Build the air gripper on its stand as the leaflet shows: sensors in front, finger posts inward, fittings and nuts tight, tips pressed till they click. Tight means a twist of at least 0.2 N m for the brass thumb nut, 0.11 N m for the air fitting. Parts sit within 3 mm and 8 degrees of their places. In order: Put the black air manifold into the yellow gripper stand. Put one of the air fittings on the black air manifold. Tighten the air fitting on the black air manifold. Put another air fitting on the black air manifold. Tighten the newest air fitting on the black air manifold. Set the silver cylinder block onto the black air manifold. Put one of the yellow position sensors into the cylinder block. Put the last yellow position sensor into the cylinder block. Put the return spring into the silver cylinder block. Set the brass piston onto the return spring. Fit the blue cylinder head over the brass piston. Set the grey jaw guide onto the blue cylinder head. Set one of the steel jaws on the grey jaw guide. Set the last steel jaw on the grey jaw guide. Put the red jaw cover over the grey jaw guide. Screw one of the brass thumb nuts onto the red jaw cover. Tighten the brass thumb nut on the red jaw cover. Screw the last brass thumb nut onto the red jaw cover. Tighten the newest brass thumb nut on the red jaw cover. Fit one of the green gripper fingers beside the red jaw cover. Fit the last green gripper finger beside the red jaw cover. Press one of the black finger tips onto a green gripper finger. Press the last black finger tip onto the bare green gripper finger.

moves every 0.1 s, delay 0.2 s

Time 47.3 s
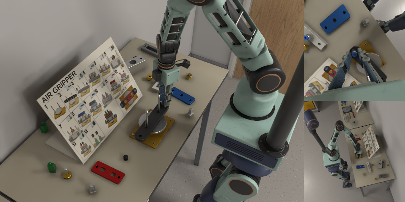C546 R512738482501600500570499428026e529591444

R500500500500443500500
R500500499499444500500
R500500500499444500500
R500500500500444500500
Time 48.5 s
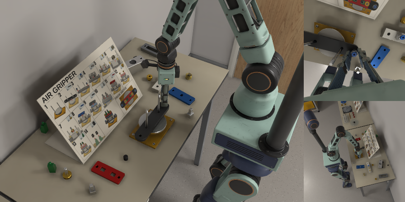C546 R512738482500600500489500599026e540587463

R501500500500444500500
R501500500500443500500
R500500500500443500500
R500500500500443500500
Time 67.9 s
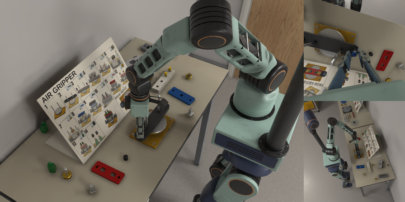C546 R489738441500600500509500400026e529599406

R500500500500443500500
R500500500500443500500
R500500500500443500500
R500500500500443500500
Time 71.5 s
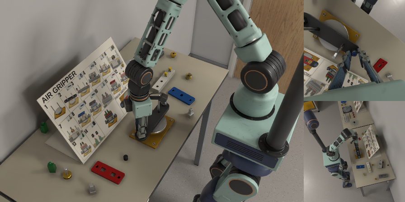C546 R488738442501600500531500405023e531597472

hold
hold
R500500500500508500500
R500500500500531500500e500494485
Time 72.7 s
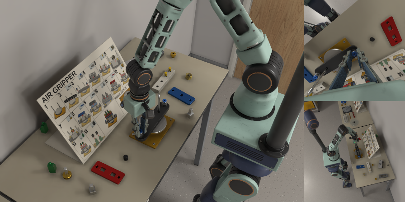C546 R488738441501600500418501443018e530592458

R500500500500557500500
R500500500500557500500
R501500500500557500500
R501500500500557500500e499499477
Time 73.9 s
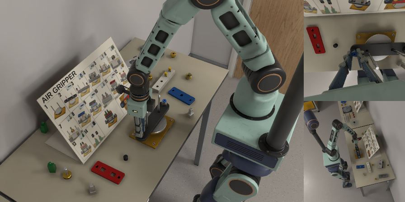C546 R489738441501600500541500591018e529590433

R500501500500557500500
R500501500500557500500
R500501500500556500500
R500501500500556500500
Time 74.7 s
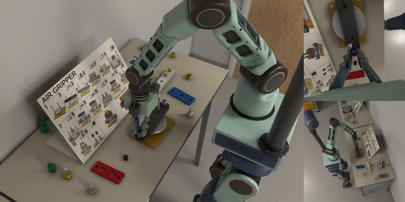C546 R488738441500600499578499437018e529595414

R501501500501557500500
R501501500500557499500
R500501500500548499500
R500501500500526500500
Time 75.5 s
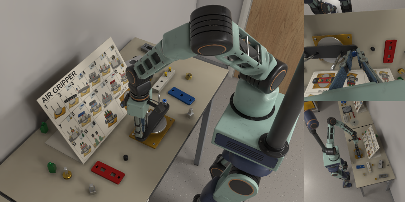C546 R488738441501600500468500405018e529601401

R500501500500499500508
hold
R500500500
R500500500500491500500
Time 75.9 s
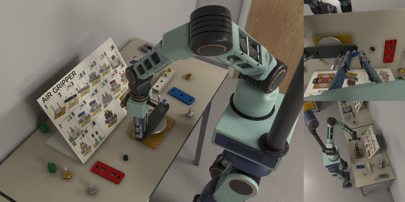C546 R488738441500600500468500405026e529602401

R500500500500469500500
R500500500500450500500
R500499500500444500500
R500499500500444500500
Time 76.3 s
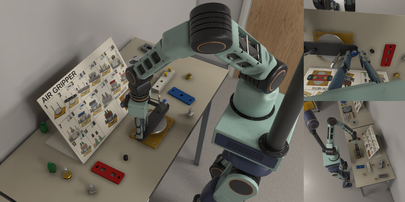C546 R489738441501600500489500401026e529600403

R500500500500443500500e500492519
R500500500500443500500
R500500500500443500500
R500500501500443500500
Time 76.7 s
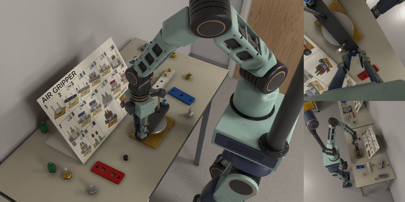C546 R489738441501600500568500426026e529596412

R500500500500443500500
R500500500500443500500
R500500500500444499500
R500500500500444499500
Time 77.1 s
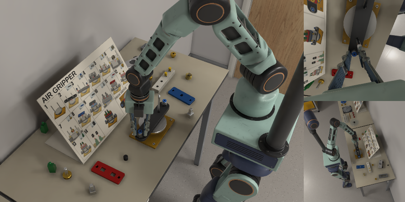C546 R489738441500600500600500505026e529593422

R500500500499444500500
R500499500499443500500
R500500500500443500500
R500500500500443500500
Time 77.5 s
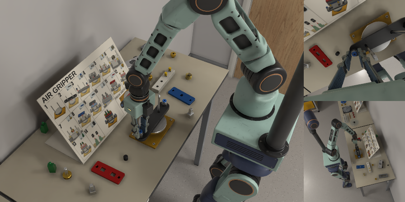C546 R488738441501600500562499579026e529591431

R501500500500443500500
R500500500500444500500
R500500500500444500500
R500500500500443500500e500501516
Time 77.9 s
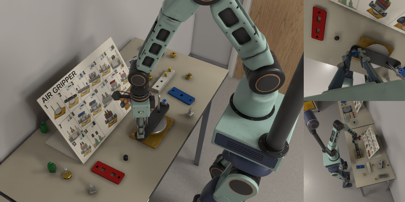C546 R489738441500600500480500598026e529590439

R500500500500443500500
R500500500500444500500
R500500500500444499500
R500500500500444499500
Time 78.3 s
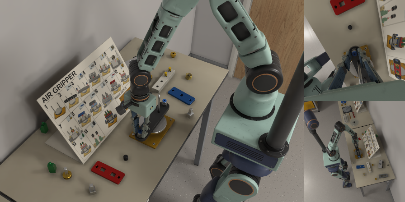C546 R489738441500600500412500548026e530590446

R500500500500443500500
R500500500500443500500
R500500500500443500500
R500501500499443500500
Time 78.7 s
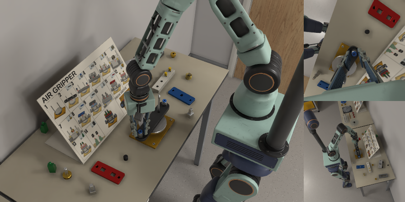C546 R489738441501600501411501455026e530592457

R501501500499444500500e501506519
R500500500500443500500
R500500500500442500500
R499500500500452500500
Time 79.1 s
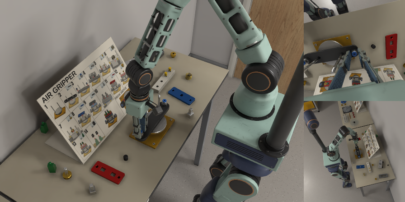C546 R488738441501600500465500406026e530594464

R500500501500475500500
R500500500500493500500
hold
hold
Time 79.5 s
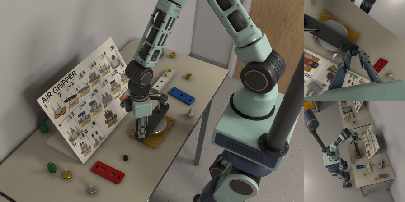C546 R488738441500600500530500405026e530597471

R500500500500500500484
hold
hold
hold
hold
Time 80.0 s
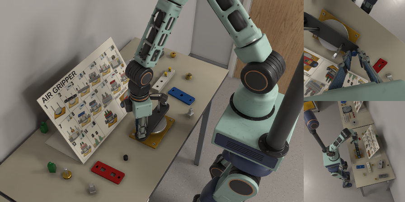C546 R488738441500600500531500405018e530597471

hold
R500500500500509500500
R500500500500531500500
R500500500500549500500
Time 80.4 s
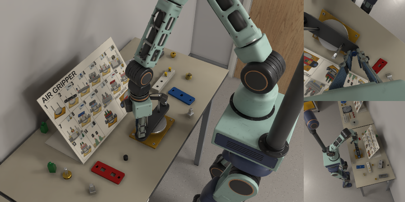C546 R488738441500600500530500404018e530597471

R500500500500555500500
R500500500500556500500
R500500500500556500500
R501500500500556500500
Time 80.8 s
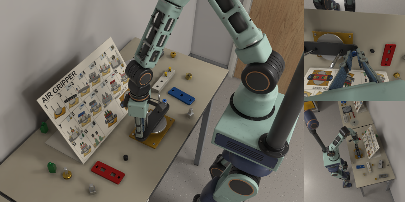C546 R488738441501600500470500405018e530594465

R500500500500556500500
R500500500500556500500
R500500500500556500500
R500500500500556500500
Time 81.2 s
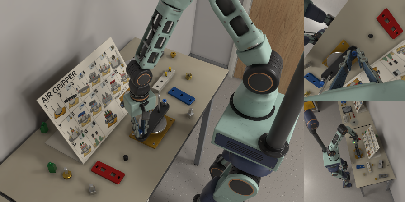C546 R489738441501600500409501459018e530592456

R500500500501556500500
R500500500501555500500
R500500500500555500500e499498478
R500500500500556500500
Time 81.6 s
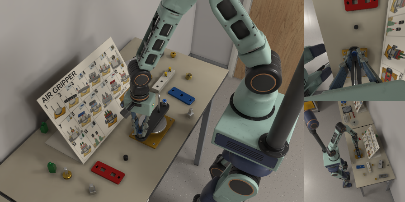C546 R488738441501600500414501552018e529591446

R500500500500556500500
R500500500500556500500
R500500500500556500500
R500500500500555500500
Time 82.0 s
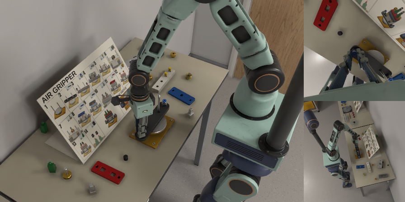C546 R489738441500600500472500596018e529590440

R500500500500556500500
R500500500500556500500
R501500500500556500500
R501500500500556500500
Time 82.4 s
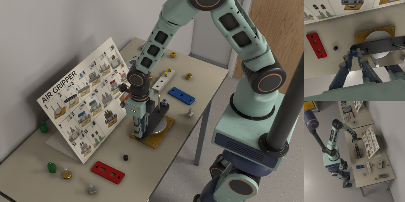C546 R488738441500600500553500585018e529591432

R500500500500555500500
R500500500500555500500
R500500500500556500500
R501500500500557500500
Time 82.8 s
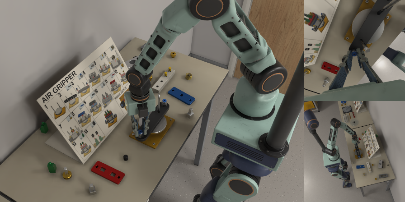C546 R489738441500600500599500517018e529592423

R501500500500557500500
R501500500500548499500
R501500500500527499500
hold
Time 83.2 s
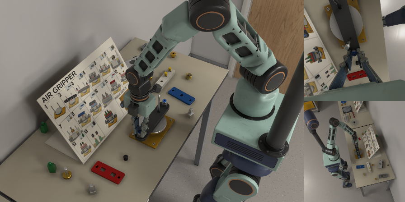C546 R488738441500600500578500438018e529595415

hold
R501500500500500500510
R501500500500500500508
hold
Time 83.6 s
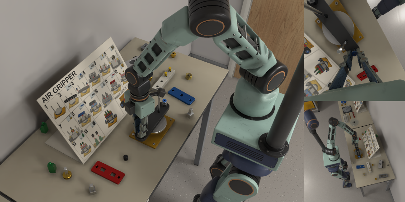C546 R488738441501600500562499421017e529596412

hold
hold
R500491500e507497495
R500478501
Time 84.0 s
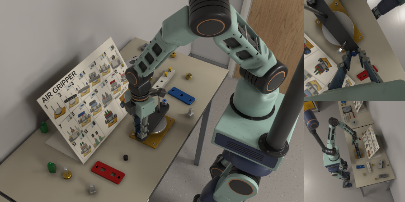C546 R489738441501600500561499421026e529596412

R499462503
R499451509500501500536
R498448522
R496451535
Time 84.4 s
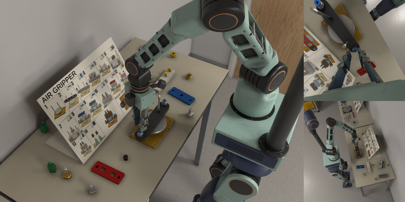C546 R488726442500600500561500421026e535591411

R494463548
R494476557
R494488562
R493496563
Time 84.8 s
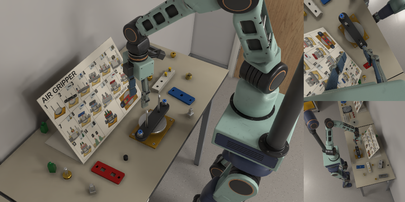C546 R486706462500600499561499421062e543584421

R493500563
R493500564501501500500
R494500564
R494501564e473520532
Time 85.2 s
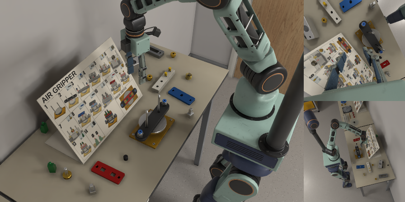C546 R484705486501600499561499420062e534588429

R493502564e474522535
R493504563e478524539
R494513561501501501500e480528542
R495523558e481532543
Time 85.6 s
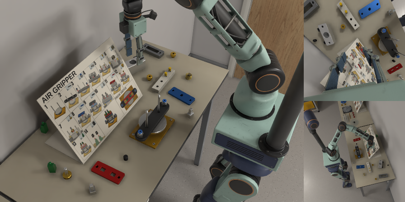C546 R481706514501600499560498420062e522597444

R494532553
R494539548
R495546543
R495550537
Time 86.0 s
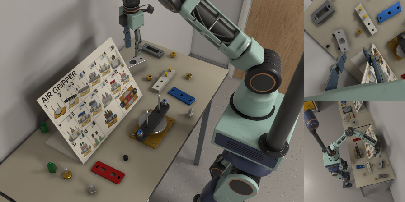C546 R479719541501600499559498420062e512616469

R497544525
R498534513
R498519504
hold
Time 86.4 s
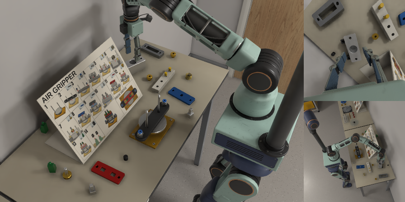C546 R478737553501600499559498419062e510629480

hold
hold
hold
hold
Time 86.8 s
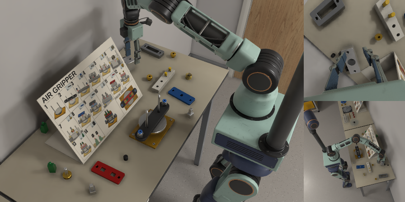C546 R477740553500600500559499420062e509632481

R491500499
R481500498500499500500
R471501496500497500500
R466500495500496500500
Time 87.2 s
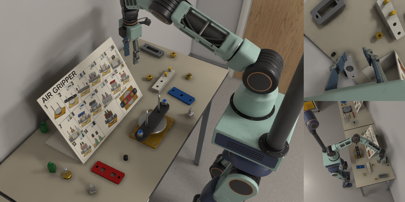C546 R473740553500600500560500420062e508633481

R470500495500497500500
R477500497500498500500
R488500499
R496500500500499501500
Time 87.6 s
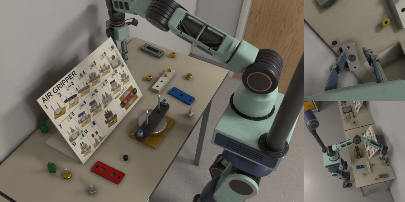C546 R461740551501600500563499423062e506641482

hold
hold
R500491501500497500500
R500480500500492500500
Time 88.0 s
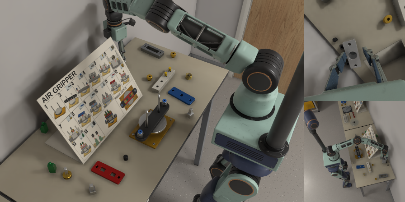C546 R460740551500600500564499423062e506641483

R499470500500480500500
R498468499500468500500
R498476500500458500500e504489501
R498486500500452500500
